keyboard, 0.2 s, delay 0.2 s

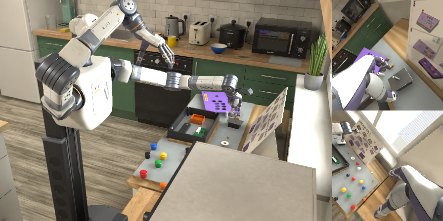R -34 379 1124, 0 100 0, 100 0 -5, 96, tips 15 -12 123, 21 106 124, 4 106 125, -13 107 122, -28 104 102. L 393 790 1570, -1 100 0, -52 -1 -86, 66, tips 15 -6 124, 23 -87 125, 6 -88 125, -10 -40 66, -21 -40 59. Camera 897, 1 45 89, 100 -2 0

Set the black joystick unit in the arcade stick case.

L> f6 w1 x1
